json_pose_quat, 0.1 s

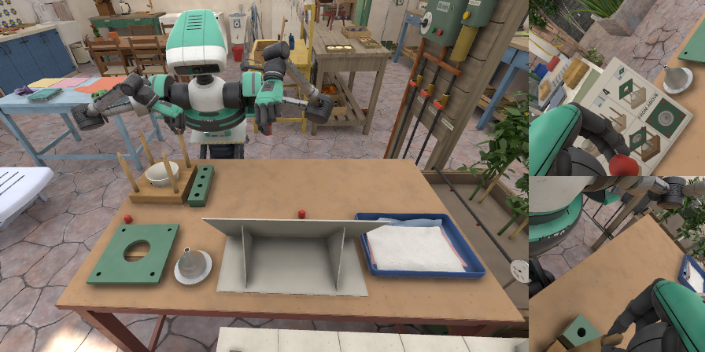R 303 -82 224, 4 2 -100, -17 99 1, 0, tips 16 36 124, 16 57 125, 7 45 63, -10 43 56, -22 42 51. L 480 268 325, 14 9 -99, -94 34 -11, 17, tips 15 -29 124, 24 -60 125, 6 -61 125, -10 -43 56, -22 -42 51. Base. Camera 1163 283 696, -77 -3 -63, -2 100 -3
{"right": {"position": [0.303, -0.082, 0.224], "rotation": [0.020, -0.086, 0.996, 0.007], "gripper": 0.000, "thumb": [0.016, 0.036, 0.124], "index": [0.016, 0.057, 0.125], "middle": [0.007, 0.045, 0.063], "ring": [-0.010, 0.043, 0.056], "little": [-0.022, 0.042, 0.051]}, "left": {"position": [0.480, 0.268, 0.325], "rotation": [0.086, -0.576, 0.813, -0.004], "gripper": 0.017, "thumb": [0.015, -0.029, 0.124], "index": [0.024, -0.060, 0.125], "middle": [0.006, -0.061, 0.125], "ring": [-0.010, -0.043, 0.056], "little": [-0.022, -0.042, 0.051]}, "base": [0.000, 0.000, 0.000]}

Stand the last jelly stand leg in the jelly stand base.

{"right": {"position": [0.303, -0.083, 0.215], "rotation": [0.019, -0.087, 0.996, 0.005], "thumb": [0.017, 0.050, 0.119], "index": [0.018, 0.044, 0.120], "little": [-0.021, 0.042, 0.050]}, "left": {"gripper": 0.002, "thumb": [0.016, -0.049, 0.118], "index": [0.022, -0.052, 0.122], "middle": [0.006, -0.051, 0.121], "ring": [-0.010, -0.043, 0.055]}}
